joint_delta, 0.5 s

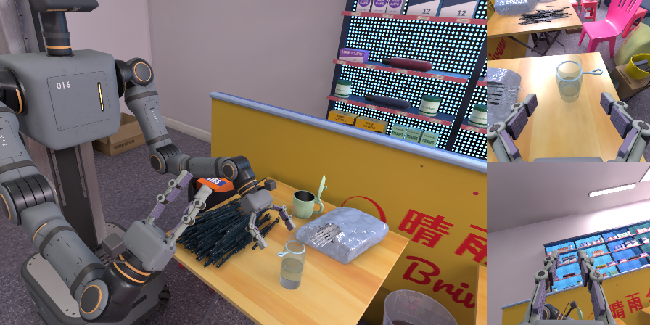R joints 50 4 37 137 -85 -78, 674 -93 391, 15 70 69, 96 5 -26, 34. L joints 22 0 87 7 -57 -8, 704 196 119, 78 -10 -62, -13 -99 0, 106. Torso joints 446. Camera 1024 -418 678, -54 72 -44, 79 62 5

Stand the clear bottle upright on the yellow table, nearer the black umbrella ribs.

R499500501500500500500 L579490303503620483483
